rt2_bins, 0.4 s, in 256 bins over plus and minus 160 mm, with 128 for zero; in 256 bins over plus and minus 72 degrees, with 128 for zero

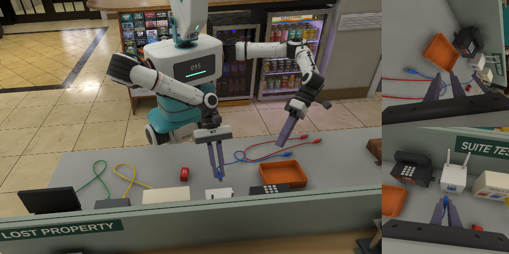R 535 -136 76, 53 -16 -83, -36 -93 -6, 14. L 550 132 108, 15 -61 -78, 33 -71 62, 28. Base. Camera 1081 -514 762, -72 37 -59, 48 87 -5

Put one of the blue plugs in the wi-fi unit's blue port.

0 137 114 105 124 129 124 255 128 128 128 128 128 128 200 128 128 128
